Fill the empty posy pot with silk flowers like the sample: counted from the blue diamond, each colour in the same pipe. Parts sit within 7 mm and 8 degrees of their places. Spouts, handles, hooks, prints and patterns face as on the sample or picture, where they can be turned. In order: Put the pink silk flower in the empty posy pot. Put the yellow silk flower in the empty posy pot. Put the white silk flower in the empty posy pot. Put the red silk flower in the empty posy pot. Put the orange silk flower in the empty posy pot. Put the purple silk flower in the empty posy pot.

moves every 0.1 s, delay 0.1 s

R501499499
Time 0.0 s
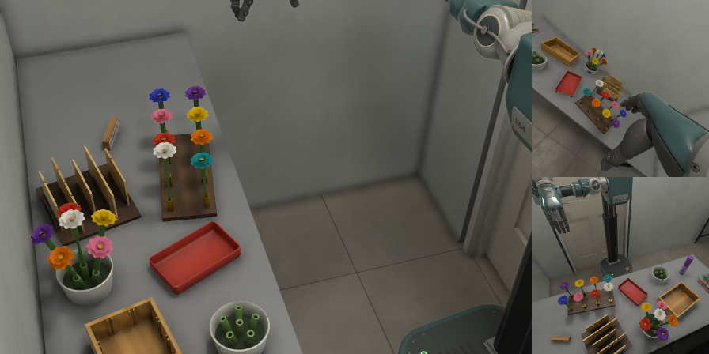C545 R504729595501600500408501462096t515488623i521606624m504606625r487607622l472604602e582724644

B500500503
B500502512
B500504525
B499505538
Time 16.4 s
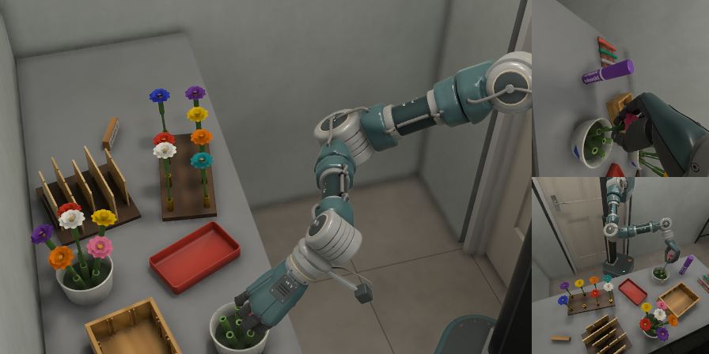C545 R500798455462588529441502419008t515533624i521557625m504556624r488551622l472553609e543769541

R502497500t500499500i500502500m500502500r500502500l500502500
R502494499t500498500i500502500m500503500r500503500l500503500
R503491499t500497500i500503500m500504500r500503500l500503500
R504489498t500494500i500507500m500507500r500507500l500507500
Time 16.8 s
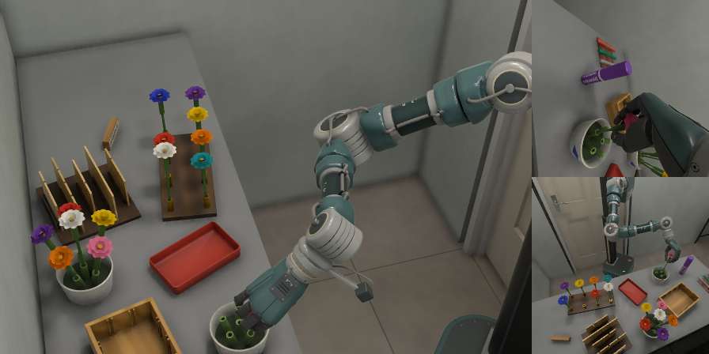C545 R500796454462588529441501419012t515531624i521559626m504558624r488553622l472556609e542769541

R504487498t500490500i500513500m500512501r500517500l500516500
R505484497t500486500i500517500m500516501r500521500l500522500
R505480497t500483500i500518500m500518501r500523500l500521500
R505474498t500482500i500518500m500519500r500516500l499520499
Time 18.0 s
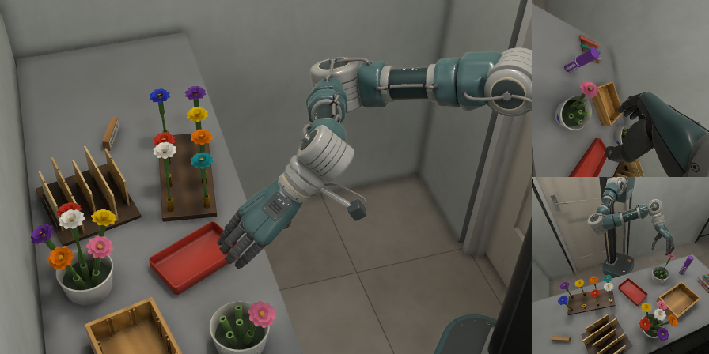C545 R497772477466591525440500420068t515505624i521588626m504588625r487589622l473591609e539751561

R489502542498501498500e524532521
R487503551498501498500e528534521
R486503555498502498500
R486503555498502498500
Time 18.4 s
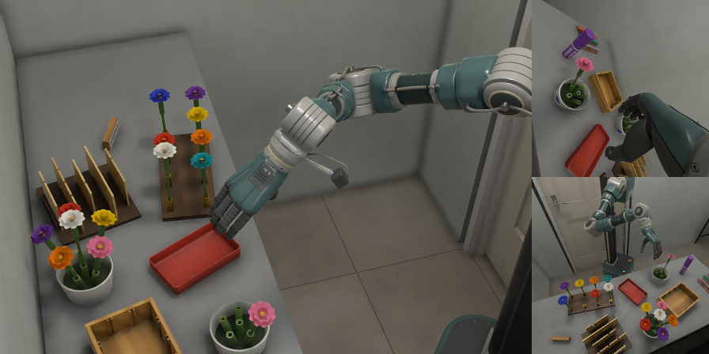C545 R492774496470593522439499421068t515505624i521588626m504588625r487589622l473591609e549763570

R485503554498502498500
R485503553498501498500
R486503553498501499500
R486504553498502498500
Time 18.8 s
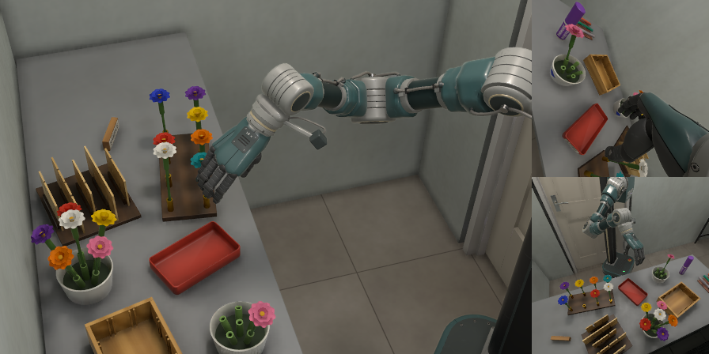C545 R485775519473594519437498422068t515505624i521588626m504588625r487589622l473591609e560773576

R486504553498502498500
R486503553498501498500
R486503552498501498500
R486504552498501498500
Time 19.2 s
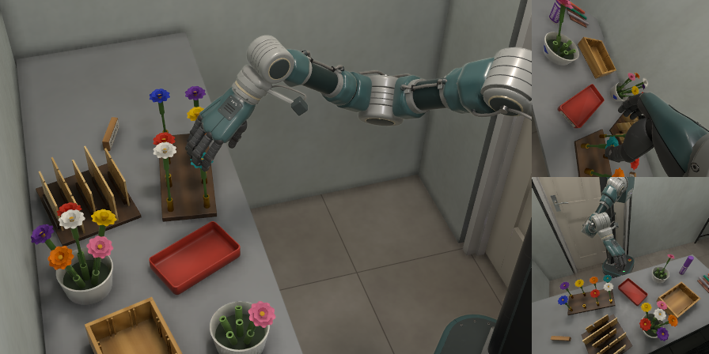C545 R479777542477596516436497424068t515505624i521588626m504588625r487589622l473591609e566776580

R486504552497501498500
R486504552497502498500
R486505552498502498500
R486507551498501498500
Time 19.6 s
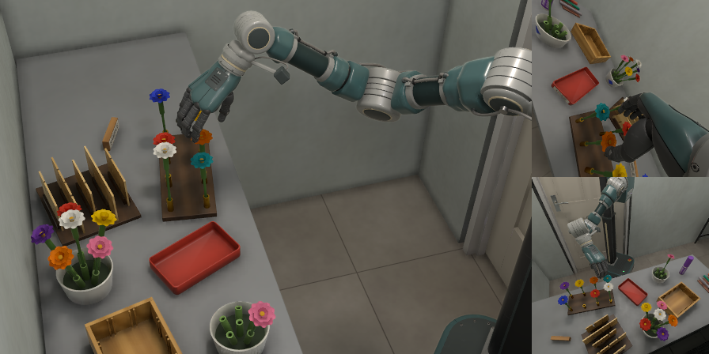C545 R472780565481597512434496425068t515505624i521588626m504588625r487589622l473591609e566774582

R487508547498501498500
R488509542
R492510531500501499500
R495511519
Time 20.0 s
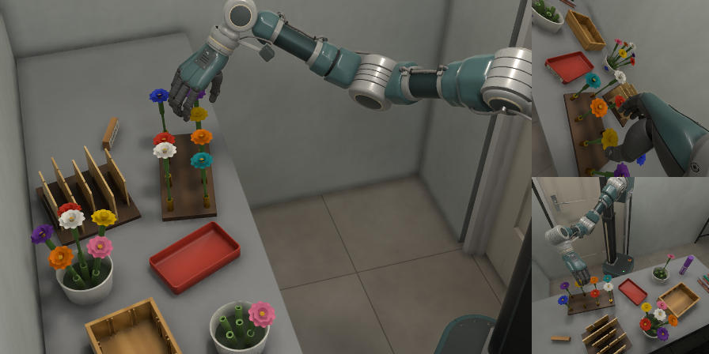C545 R466784585484598509433495426068t515505624i521588626m504588625r487589622l473591609e562767584

R498507508500501500500
hold
R501499499
hold
hold
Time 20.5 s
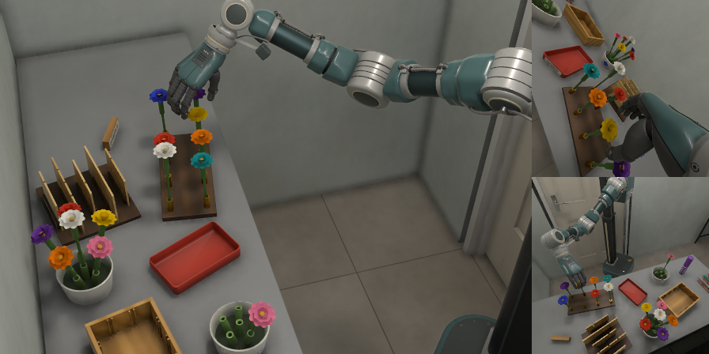C545 R465786589484598509432495427068t515505624i521588626m504588625r487589622l473591609e561765584

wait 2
R502499498
hold
R501500498
hold
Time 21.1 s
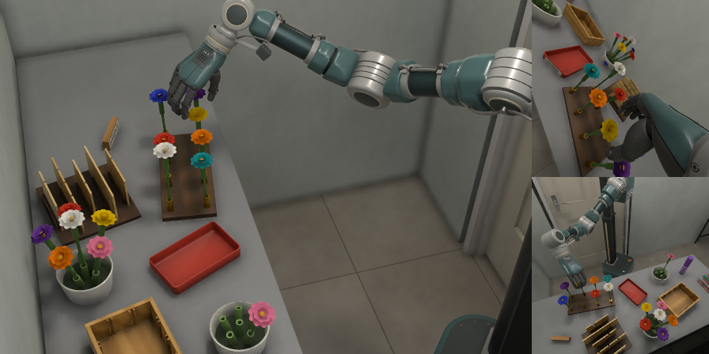C545 R466786589484598509432495427068t515505624i521588626m504588625r487589622l473591609e561766584

hold
R501513499t500505500i500496500m500495500r500496500l500494500
R501526500500499500500t500511500i500490500m500489500r500490500l500489500
R501530500t500512500i500489500m500488500r500489500l500488500
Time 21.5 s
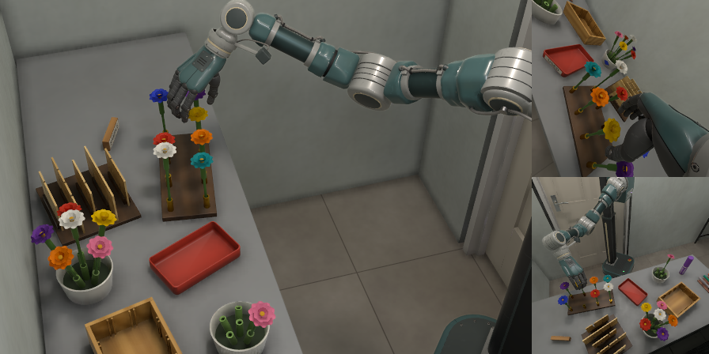C545 R465790589484598509432496427064t515507624i521586626m504586626r487587622l473587609e562766584

R501524499t500511500i500489500m500488500r500488499l500488500
R501517499t500510500i500488500m500488500r500488499l500487500
R501511499t500509500i500487500m500487500r500488500l500488500
R501507499t500510500i500487500m500487500r500488500l500488500
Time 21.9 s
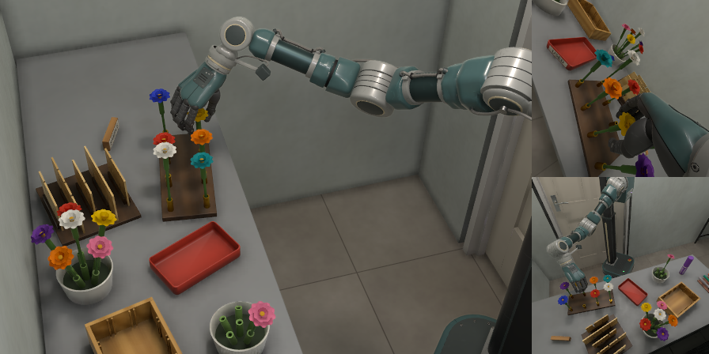C545 R465800589484598508433496426035t515521625i521571626m504570626r487572621l473570609e563770582

R502504499t500510500i500488500m500492500r500488500l500495500
Rt500511500i500493500m500494500r500495500l500495500
R501499499t500502499i500497499m500498499r500496500
Rt501506498i500495498m500496499r500498500
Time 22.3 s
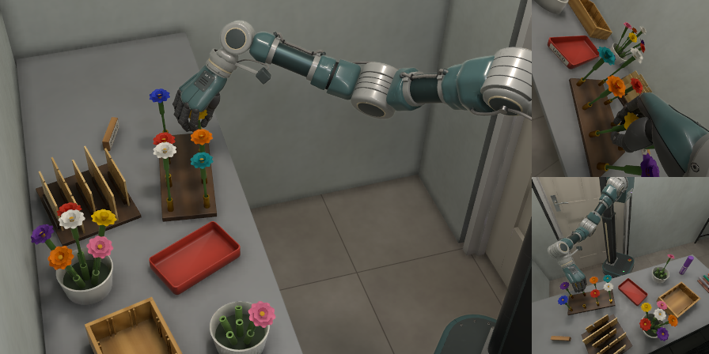C545 R465802589484598508433495426011t515532625i521559626m504559626r487560622l473562609e563771582

Rt500503500i500499500m500499500
Rt500504500i500498500m500499500
Rt500507498i500497499m500499499r500494500l500494500
Rt500503499i500498499m500500499
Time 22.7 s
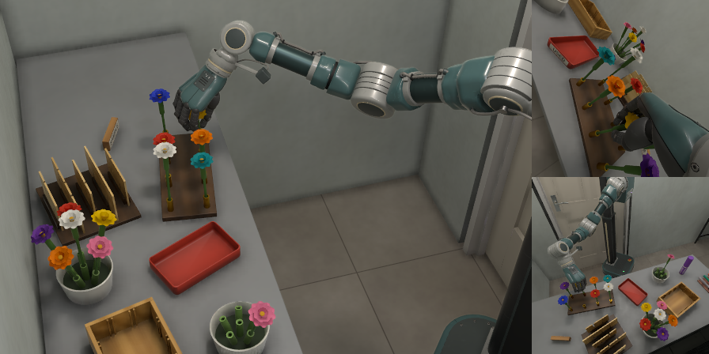C545 R465802589484598508433496426008t515534624i521557625m504558625r487558622l473560609e563771582

R501495499t501504499i500497500m500498500r500494500l500494500
R501489499
R501483499
R501479498m500499500
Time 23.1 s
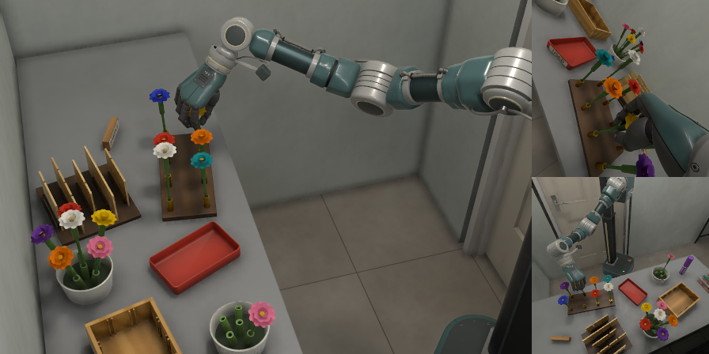C545 R465799589484598509433496426006t515534624i521555626m504557625r487552622l472554609e563770582

R502475498t501504499i500499499e496488505
R502473499t501503499m500501500
R501475499t500502500
R501479499t500501500i499500500
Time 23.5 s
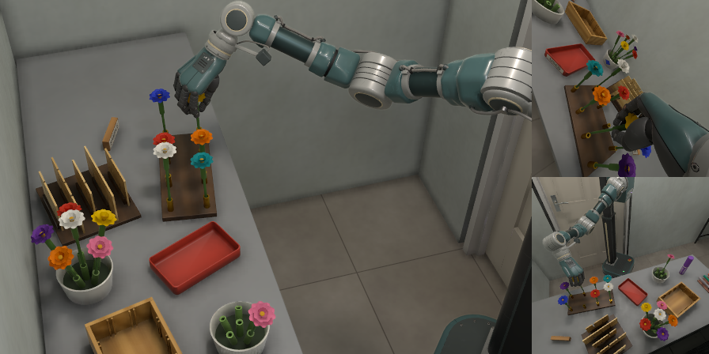C545 R466788589484598508433495426006t515535624i521556625m504557626r487551622l472553609e562766584

R501488499m500499500
hold
hold
hold
R502487498m500500499
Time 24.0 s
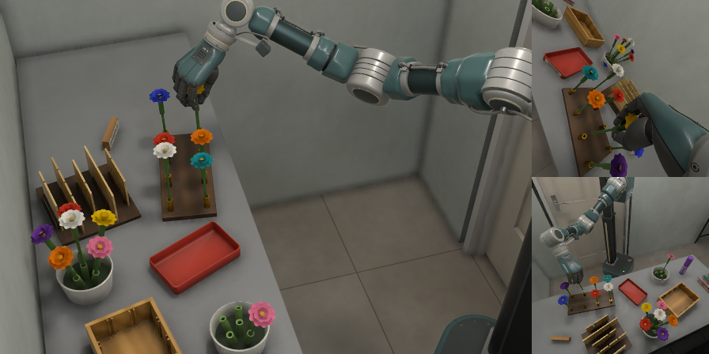C545 R465784589484598508433496426007t515535624i521556625m504557626r487551622l472553609e561764585

R502474498t500501500
R503461495500500501500
R504453492
R507450484500500502500
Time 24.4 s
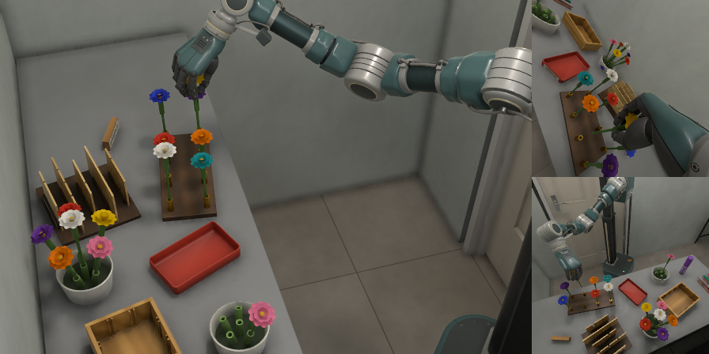C545 R466775588484598508433495426007t515534625i521556625m504558625r487551622l472553609e559761585

R510453476499500503500
R514463466499500504500
R517474457499500504500
R520488452499500504500e507514499
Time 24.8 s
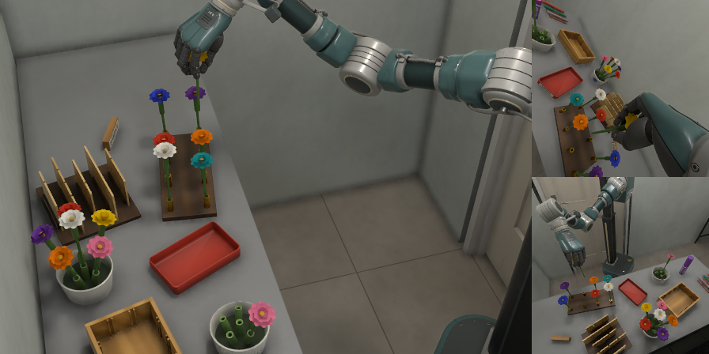C545 R469755578479598508433491426007t515534625i521556625m504558625r487551622l472553609e557758585

R520499450499500504500e511517500
R520508450498500503500
R520514450498500503500
R519517450498500504500
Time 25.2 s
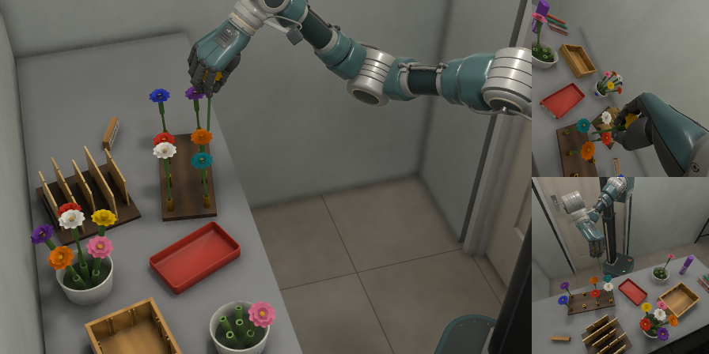C545 R477753557473596506433487427007t515534625i521556625m504558625r487551622l472553609e561765584

R519518450498500504500
R519518451499500504500
R519517451499500504500
R519517451498500503500
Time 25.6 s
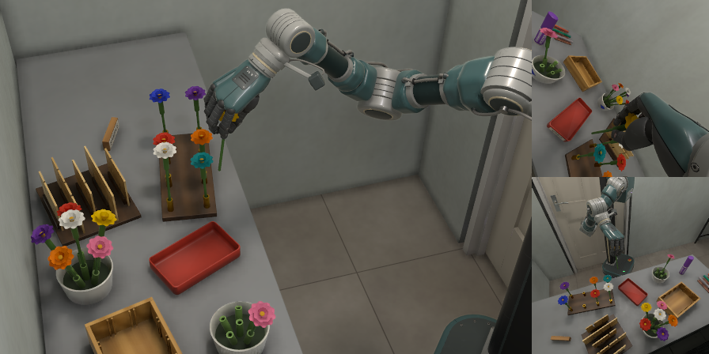C545 R485761535468595505434481427007t515534625i521556625m504558625r487551622l472553609e567774582

R519518451498500503500
R519518452499500504500
R519518452499500504500
R519519452499500504500
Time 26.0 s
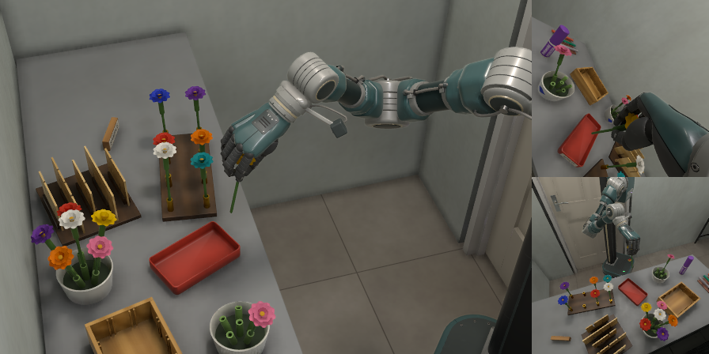C545 R493769514463593504435477428007t515534625i521556625m504558625r487551622l472553609e569779579

R518520452498500504500
R516520456498500504500
R514520462499500503500
R509518472499499502500
